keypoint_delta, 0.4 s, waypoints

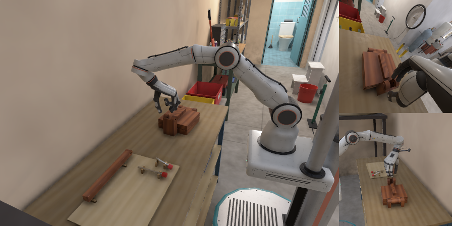R -35 547 1082, -3 100 -1, 95 3 30, 44, tips 21 34 176, 34 99 178, 9 99 178, -14 57 93, -30 55 84. Base. Camera 710, -1 47 88, 100 3 0

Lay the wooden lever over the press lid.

R450505431512497460485501520t500501500i500499500m500499500r500500500l500500500 B500501500
